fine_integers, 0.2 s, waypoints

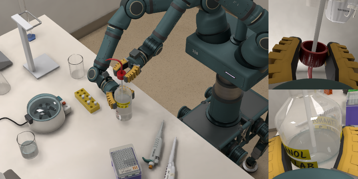R 658 -89 997, 7 100 0, 100 -7 0, 67. L 658 -91 1145, 98 14 -11, -14 99 -1, 34. Camera 1452 915 2375, -45 -53 -72, -75 66 -2
65806,-8939,99745,-12618,-11773,-12648,6663,65784,-9086,114511,-1261,16723,953,3416

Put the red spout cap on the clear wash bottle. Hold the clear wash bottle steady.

65866,-8980,99681,-12668,-11664,-12701,6160,65752,-9065,109597,-3731,16511,3087,273
